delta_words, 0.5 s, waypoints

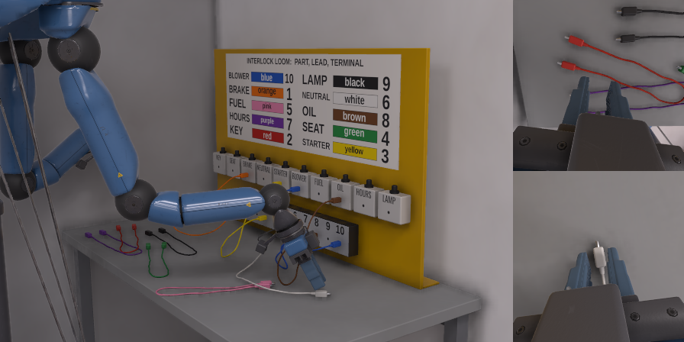R 138 557 1555, 46 88 -6, -14 0 -99, 24. L -444 461 2130, 23 97 10, 41 0 -91, 24. Base. Camera 596, 0 18 98, 100 2 0

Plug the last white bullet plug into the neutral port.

R left 3 down 21 tipaway 0 L right 0
